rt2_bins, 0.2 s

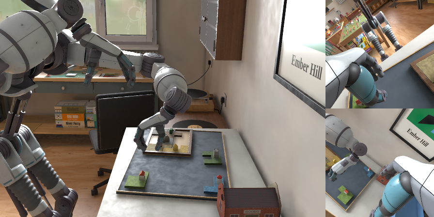R 484 -309 449, 0 0 -100, 97 25 0, 119, tips 21 -14 152, 30 130 154, 6 130 155. L 581 -71 107, 0 1 -100, 100 3 0, 36, tips 21 -30 153, 34 -86 154, 9 -86 154. Camera 820 -1334 716, -14 94 -32, 99 15 1

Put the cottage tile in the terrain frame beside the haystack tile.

0 128 128 128 128 128 128 0 128 128 128 128 128 128 128 128 128 122 83 127 128 128 128 178 128 128 128 128 128 128 128 128 128
